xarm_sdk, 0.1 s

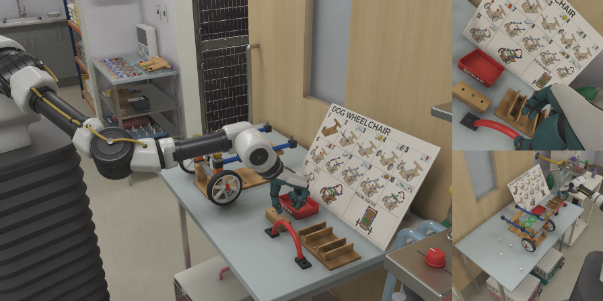R 441 -689 130, 0 1 -100, 97 -25 0, 33, tips 15 23 124, 23 70 125, 6 71 125, -10 40 66, -21 39 59. Base. Camera -272 -1323 734, 57 70 -42, 76 -65 -5
arm.set_servo_cartesian([441.0, -688.7, 130.3, 180.0, -0.4, 75.6])
arm.set_gripper_position(294)
arm.move_thumb(15.1, 22.6, 124.0)
arm.move_index(23.3, 70.2, 124.8)
arm.move_middle(6.4, 71.3, 125.5)
arm.move_ring(-9.8, 40.2, 66.3)
arm.move_little(-20.9, 39.3, 59.2)
base.move(0.0, 0.0, 0.0)

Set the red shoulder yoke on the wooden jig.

arm.set_servo_cartesian([440.6, -689.1, 127.2, 180.0, -0.2, 75.5])
arm.move_thumb(15.3, 22.5, 124.0)
arm.move_index(23.3, 70.4, 124.9)
arm.move_middle(6.1, 71.2, 124.8)
arm.move_ring(-9.8, 40.2, 66.5)
arm.move_little(-21.5, 39.5, 58.5)
base.move(-0.1, -0.1, 0.0)
